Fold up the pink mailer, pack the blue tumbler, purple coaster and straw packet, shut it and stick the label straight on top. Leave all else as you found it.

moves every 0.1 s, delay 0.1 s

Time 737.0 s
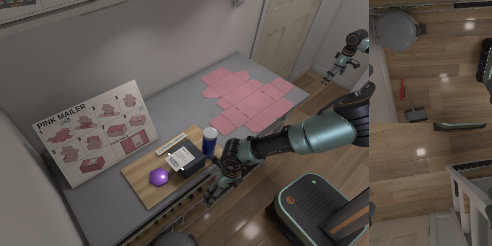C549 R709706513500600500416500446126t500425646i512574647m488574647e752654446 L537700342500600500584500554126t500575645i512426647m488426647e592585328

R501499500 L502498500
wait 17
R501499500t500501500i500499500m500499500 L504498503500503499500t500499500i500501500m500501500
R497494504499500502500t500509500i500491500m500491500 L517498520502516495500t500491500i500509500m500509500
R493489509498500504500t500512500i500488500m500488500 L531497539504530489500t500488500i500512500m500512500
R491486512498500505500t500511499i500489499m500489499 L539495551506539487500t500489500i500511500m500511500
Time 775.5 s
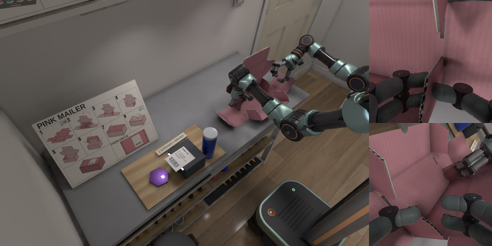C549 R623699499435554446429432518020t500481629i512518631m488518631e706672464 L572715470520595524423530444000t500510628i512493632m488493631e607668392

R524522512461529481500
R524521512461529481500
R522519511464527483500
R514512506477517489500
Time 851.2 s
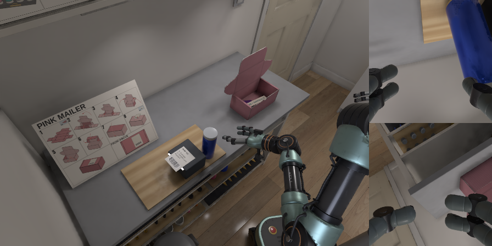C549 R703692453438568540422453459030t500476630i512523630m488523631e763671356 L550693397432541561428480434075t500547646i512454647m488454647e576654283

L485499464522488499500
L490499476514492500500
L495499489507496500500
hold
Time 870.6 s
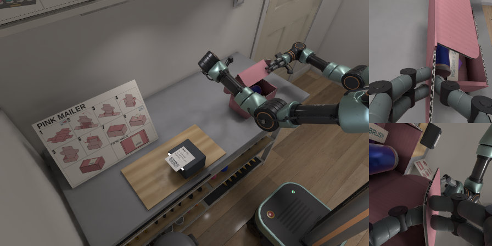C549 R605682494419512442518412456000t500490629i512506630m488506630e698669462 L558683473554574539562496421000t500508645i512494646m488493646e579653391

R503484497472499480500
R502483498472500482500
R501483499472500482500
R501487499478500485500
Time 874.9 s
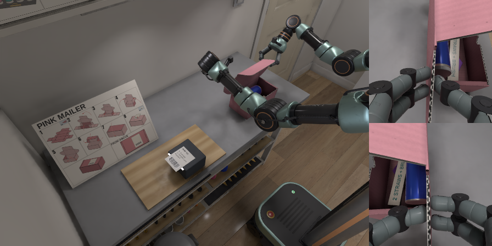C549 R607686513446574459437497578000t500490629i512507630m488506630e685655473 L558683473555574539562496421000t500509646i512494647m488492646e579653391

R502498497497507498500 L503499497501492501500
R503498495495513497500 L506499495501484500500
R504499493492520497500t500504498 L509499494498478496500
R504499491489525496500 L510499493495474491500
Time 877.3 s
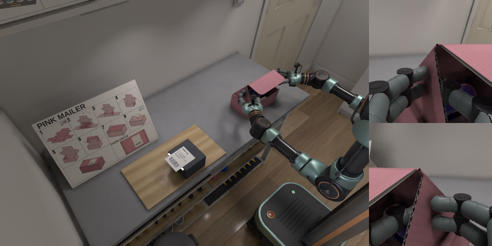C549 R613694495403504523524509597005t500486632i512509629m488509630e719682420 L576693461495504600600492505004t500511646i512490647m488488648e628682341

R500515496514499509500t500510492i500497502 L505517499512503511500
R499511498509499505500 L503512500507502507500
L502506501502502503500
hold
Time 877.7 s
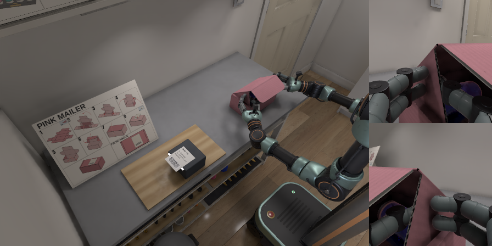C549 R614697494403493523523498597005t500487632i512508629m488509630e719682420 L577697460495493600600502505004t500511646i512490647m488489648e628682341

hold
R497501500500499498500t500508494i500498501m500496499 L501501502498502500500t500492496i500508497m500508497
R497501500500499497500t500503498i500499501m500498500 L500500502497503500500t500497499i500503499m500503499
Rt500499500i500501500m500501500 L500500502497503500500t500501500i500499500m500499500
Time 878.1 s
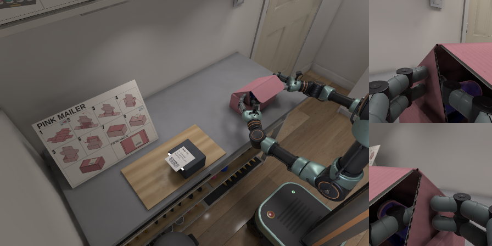C549 R614697494403494522523498597005t500487632i512508629m488509630e719682421 L577697460496493600600502505005t500511646i512490647m488488648e628682341

R499501497t500498500i500502500m500502500 L502501499t500502500i500498500m500498500
R508499487499499498500t500497499i500504500m500504500 L511499489497502499500t500503500i500497500m500497500
R519497478497499496500t500495499i500504500m500505500 L518496477495501498500t500504500i500496500m500496500
R529492482496499496500t500493499i500509501m500509500 L513492468495501497500t500509499i500491499m500492498
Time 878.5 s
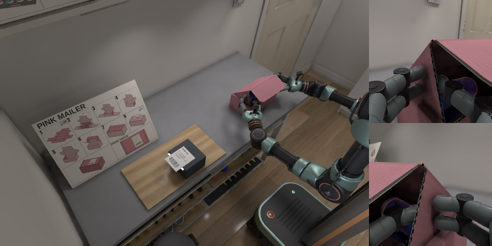C549 R615697492402497522522499598011t500484632i512511629m488512630e720682419 L579697458498498600600501502012t500514647i512486648m488485648e628681339

R534490494497500497500t500495499m500508500 L500489466497500497500t500507499
R533490509498500498500t500498499m500505500 L486489470498500498500t500504499i500496499m500497499
R529492516t500500499m500501500 L478492475
R519495513t500501499 L483495484i500501500m500502500
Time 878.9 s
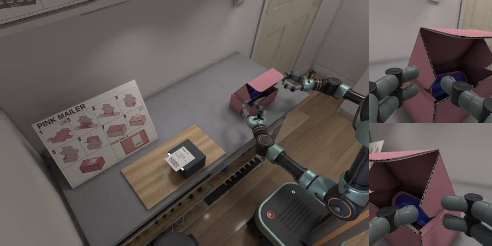C549 R629694490402503521521502598024t500479630i512519630m488520630e734680416 L578693444498503600600498502025t500521646i512479646m488479647e627678325

R507497505500500500500 L493498494500500500500
Lm500501500
hold
hold
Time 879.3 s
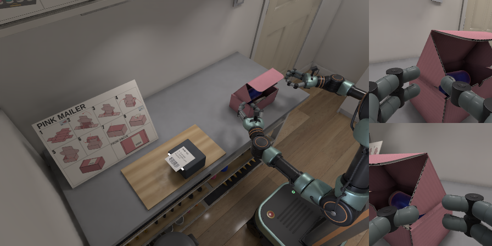C549 R632693493402503521521502598023t500479629i512520630m488520630e740679420 L575693442498503600600498502023t500521646i512480647m488480646e621677320

hold
R501500500
R501501500
hold
hold
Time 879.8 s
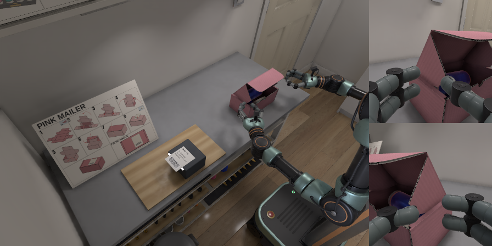C549 R632693493402503521521502598023t500479629i512520630m488519630e740679420 L575693442498503600600498502023t500521646i512480647m488480647e621677320

hold
R489483504506482493500t500491500i500508500m500509500 L495495482
R480468508511465486500t500485503i500515503m500515503 L491491469
R479463512513460482500m500513504 L493493475
R482468511511464481500t500492503i500508503m500508503 L497497491
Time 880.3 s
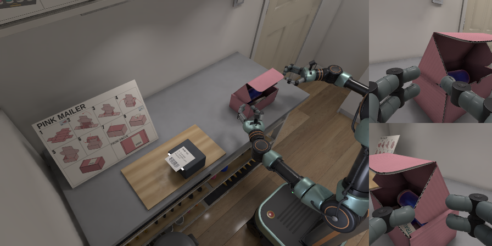C549 R628687494401511498498493600037t500472630i512526631m488526631e737679434 L573691435498503600600498502023t500521646i512480647m488480647e617673312

R480472504509469483500i500503501
R475480493508474485500
R469493481504483489500
R466504474500493494500
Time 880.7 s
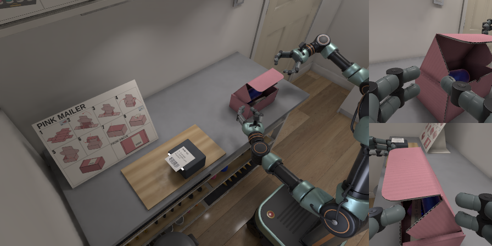C549 R617677494418538457449487585053t500464633i512534634m488534634e710674457 L572691433498503600600498502023t500521646i512480647m488480647e615671309

R472509476503496500500
R485511486512494507500
R495512496519491511500
R498514500519491511500
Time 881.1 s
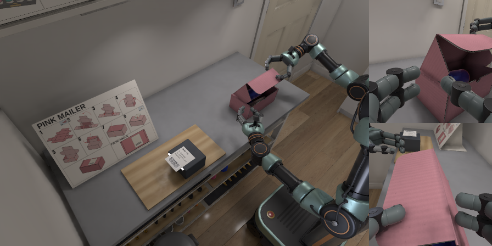C549 R608681486421540454443477578053t500464633i512534634m488534634e702675452 L572691433498503600600498502023t500521646i512480647m488480647e615671309

R497515502513493508500
R496515504
R497516504502499501500t500500499
R499517502503500501500
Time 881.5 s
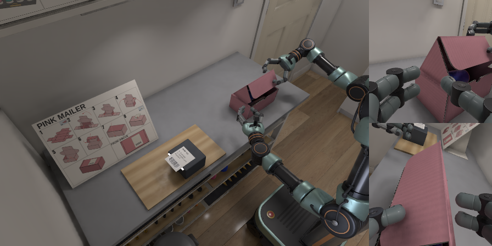C549 R606687487421540453439460569053t500464633i512534634m488534634e700674452 L572690433498503600600498502023t500521646i512480647m488480647e615671309

R501517499506498503500
R502514495511495506500
R503512492514493508500t500501500
R504510492515492509500
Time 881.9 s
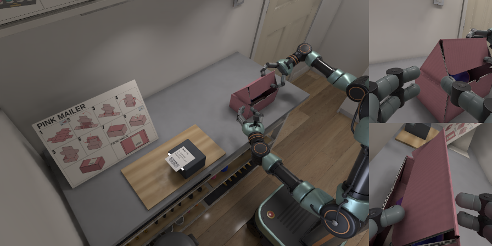C549 R606693487421541454439449561054t500464632i512534634m488535634e701675450 L572690433498503600600498502023t500521646i512480647m488480647e615671309

R504509491511494507500t500501501
R503506491504498503500m500498500
R503504491496502498500m500497500
R504505490490505494500
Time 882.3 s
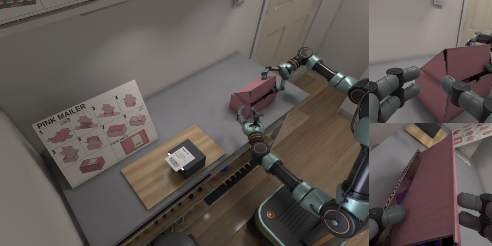C549 R608697484421540454440439551055t500465633i512535634m488537634e703677447 L572690433498503600600498502023t500521646i512480647m488480647e615671309

R503504491486507492500m500495499
R503505491485507491500m500494499
R503507491485507491500m500493499
R504509492487506492500m500492499
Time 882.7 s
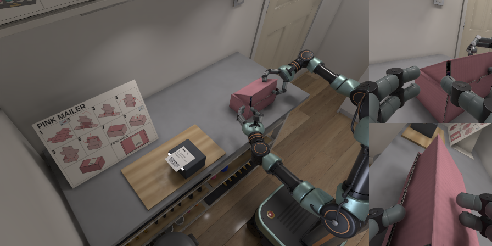C549 R608698481421540455439453564055t500465633i512535634m488538634e704678445 L572691433498503600600498502023t500521646i512480647m488480647e615671309

R504511493489505494500
R503511495491504495500m500492499
R502510496492504496500m500492499
R502507498495502497500
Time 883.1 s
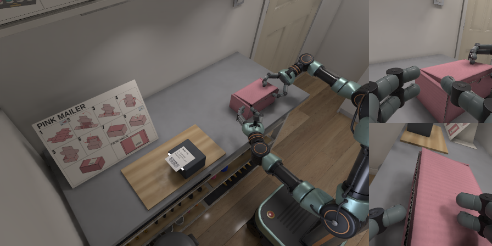C549 R609702479421540454441470575053t500465633i512535634m488535634e705678443 L572691433498503600600498502023t500521646i512480647m488480647e615671309

R502505498497501498500
hold
Rm500496500
Rm500497500
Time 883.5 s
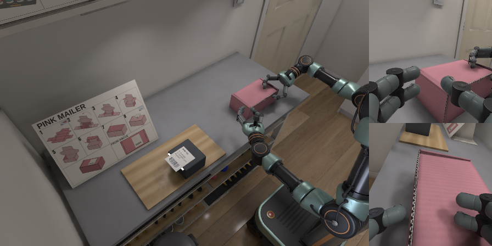C549 R609704478420540454442473577052t500465633i512535634m488533634e705678442 L572690433498503600600498502023t500521646i512480647m488480647e615671309

hold
R503495501501498499500t500496506i500508511m500506512 L504500503498505510500
R505481504505495501500t500487512i500513512m500512515 L509502507496514527500
R499471512513491504500m500513512 L513505511494521541500
R490472519523486507500i500505504m500508503 L515506511494524546500
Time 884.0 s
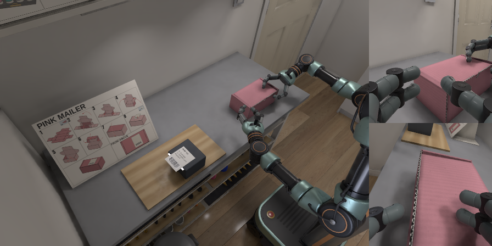C549 R610699479422541453439468573070t500456642i512545644m488542646e704678445 L575691435509507599597522489023t500521646i512480647m488480647e611672313

R483480525530482508500 L515506511495525545500
R480486527533481509500 L514506510496526545500
R479490528532481509500t500499500m500501499 L513506510497526544500
R479491529533480510500t500499500 L514506509497528545500
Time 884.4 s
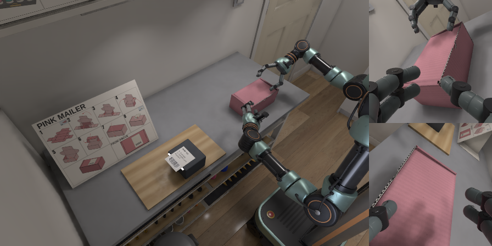C549 R603692490428553454431437536079t500452645i512548647m488547647e693671456 L581695440533527590555572458023t500521646i512480647m488481647e606675322

R479493530533480509500 L513506509497529544500
R479495529533479509500 L512506509497530544500
R481498525531478508500 L510507509497530543500
R486503518529476506500 L509508507496531541500
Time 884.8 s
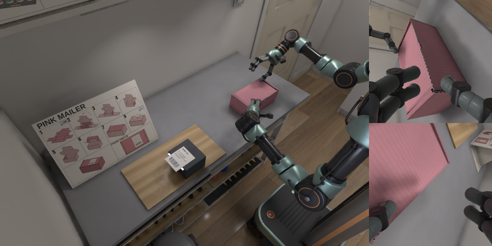C549 R595690501433562460436424489080t500451645i512548647m488548647e684663463 L585698443541551576492585447023t500521646i512480647m488481647e606678333

R493513509523480504500 L507513506496529537500
R499525501513488503500 L503523505496524529500
R505529495 L499529505496515518500
R507521492501500500500 L495527507498508509500
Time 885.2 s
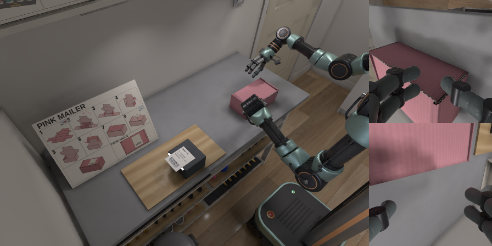C549 R591696506439570463449430450080t500451645i512548647m488548647e678657466 L588705445535574557434563459023t500521646i512480647m488481647e614681350

R510510490 L490519508
R515502489500500499500 L484508507
R521500489498500499500 L480501506500499501500
R524499489497500498500 L476499508
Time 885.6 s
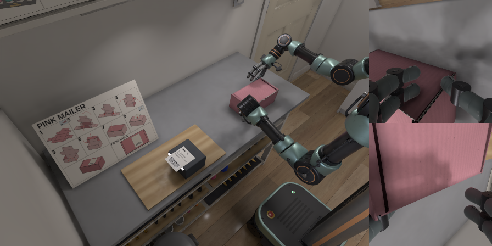C549 R596702502440571463449430450080t500451645i512548647m488548647e683663462 L582714449533578553426557463024t500521646i512480647m488480647e611681356

R525499487497500498500 L474499512
R526499484497500498500 L472499517
R525499479496500498500 L472499523m500499500
R524499474496500497500 L473499528m500499500
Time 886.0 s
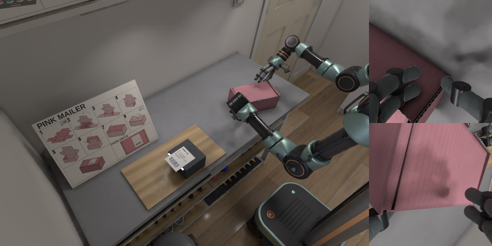C549 R606702496441571461447430453080t500451645i512548647m488548647e691670456 L571714455533578554426556463023t500521646i512480647m488481646e601677363

R521499471495500499500 L477498533
R519498469492499502500 L482498537
R516497467489499505500 L489498539
R511498467488500505500 L495499540
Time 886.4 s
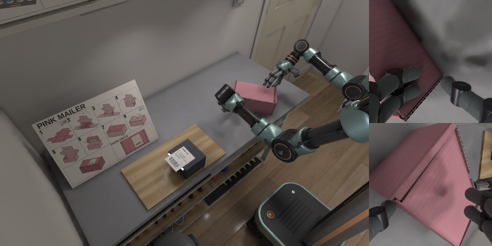C549 R615702484441567454447426459080t500450645i512548647m488548647e699676448 L562714469533578554426557463023t500521646i512480647m488481646e594670378

R505498467488500505500t500501500 L500499539
R499498469489500505500 L504498535
R495498471489501504500 L507498532
R492498475489501503500 L508498527
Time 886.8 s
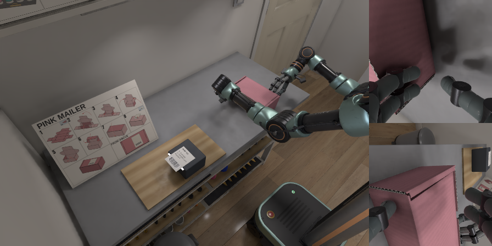C549 R616701471437555445452417472080t500451645i512548647m488548647e702679440 L562714485533578553426556463023t500521646i512481646m488480646e592661392

R491498480490501502500 L508499521
R491499484492500502500t500501501 L507499517
R493500488494500501500 L506499512
Li500498500
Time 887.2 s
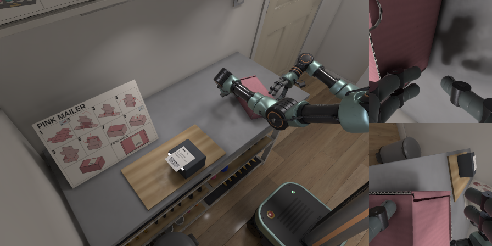C549 R612701464435546440454413483080t500451645i512548647m488548647e700679437 L565714493533578553426556463023t500521646i512481646m488480646e592657397

hold
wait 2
Rt500500499 Li500498501
L501498498
hold
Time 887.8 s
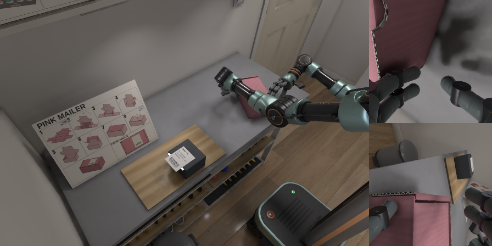C549 R611701463435544439454412485079t500451646i512548647m488548647e700679437 L565714495532578554426556463024t500521646i512480646m488480646e592656398

hold
hold
R509486501 L488475496501499499500
R517473503500501501500 L477455490502498498500
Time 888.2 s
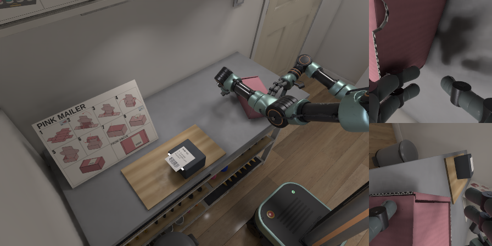C549 R612699463435544438454412485079t500451645i512548647m488548647e701679437 L564711494533578554427557463024t500521646i512479647m488480646e591656398

R520468502501504502500 L474456474505494496500i500501500
R516471499500508503500 L480474458507490492500
R515477495500514505500 L483485444508488490500
R516484491499522508500 L483486438508487490500
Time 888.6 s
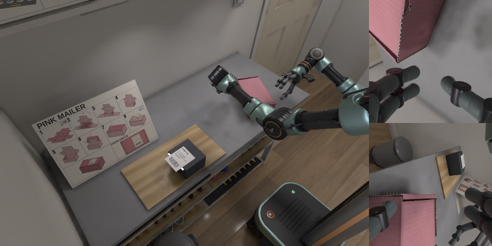C549 R619688464426542447456411490079t500451645i512548647m488548647e711681434 L554697480532570564437566459024t500521646i512480647m488480646e588665382

R518488489499526510500 L484488434507487490500
R519489489499526510500 L484488433507487490500
R516491492499521508500 L486490442505489491500
R511494495499515505500 L489493456504492493500
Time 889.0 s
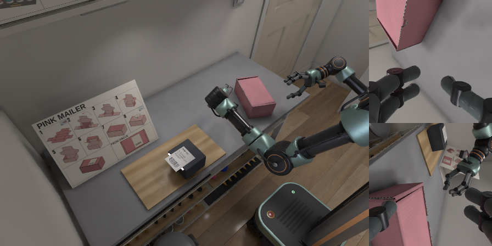C549 R625683461409532472466406503079t500451645i512548647m488548647e726681420 L548693457528561574452576456024t500521646i512480647m488480646e584671358

R506497498500508503500 L493496474502495496500
L498498490501498498500
hold
L501499500
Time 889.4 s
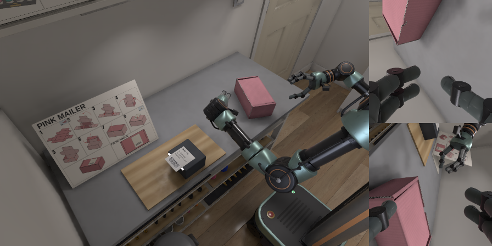C549 R627682460406529482470405506079t500451645i512548647m488548647e733680411 L546692448526558577459579455024t500521646i512480647m488480646e581669342

hold
hold
hold
R502498499
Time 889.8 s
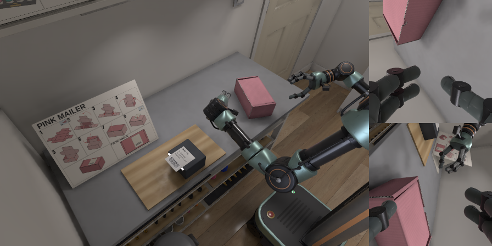C549 R627682460406529482470405506079t500451645i512548647m488548647e733680411 L546692447526558577459579455024t500521646i512480647m488480646e581669342

hold
hold
hold
B501504502
B504514506
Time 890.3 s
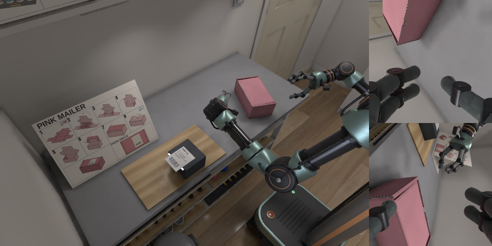C549 R627682460406529482470405506079t500451645i512548647m488548647e733680411 L545692447526558577459579455024t500521646i512480647m488480646e581669342

B508529512
B512542518
B515552523
R496499497 B517560526
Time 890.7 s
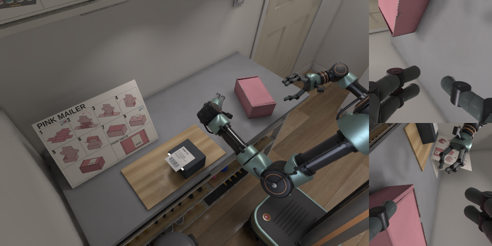C549 R616682455407528479470405506079t500451645i512548647m488548647e722680409 L535691440524558578460579454024t500521646i512480647m488480646e572669335

B517562526
B516560525
B515553523
B512543519
